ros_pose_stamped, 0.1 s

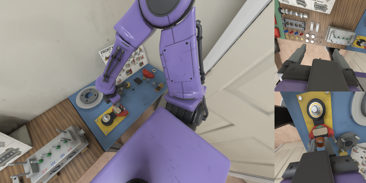R 377 -140 136, 0 0 -100, 100 -1 0, 29. L 420 429 379, 0 0 -100, 0 -100 0, 94. Base. Head -46 56. Camera 100 -51 658, 39 -40 -83, -72 -70 0
right_pose: {position: {x: 0.3768, y: -0.1401, z: 0.1359}, orientation: {x: 0.709, y: 0.705, z: 0.000, w: 0.003}}
right_gripper: {position: 0.0289}
left_pose: {position: {x: 0.4202, y: 0.4293, z: 0.3788}, orientation: {x: -1.000, y: 0.000, z: 0.000, w: 0.001}}
left_gripper: {position: 0.0940}
base: {forward: 0.0000, left: 0.0000, turn_left: 0.000}
head: {pan: -0.800, tilt: 0.982}

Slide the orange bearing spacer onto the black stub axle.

right_pose: {position: {x: 0.3780, y: -0.0773, z: 0.1426}, orientation: {x: 0.709, y: 0.705, z: 0.001, w: 0.000}}
right_gripper: {position: 0.0000}
left_pose: {position: {x: 0.4201, y: 0.4294, z: 0.3788}, orientation: {x: -1.000, y: 0.000, z: 0.000, w: 0.000}}
head: {pan: -0.798, tilt: 0.981}
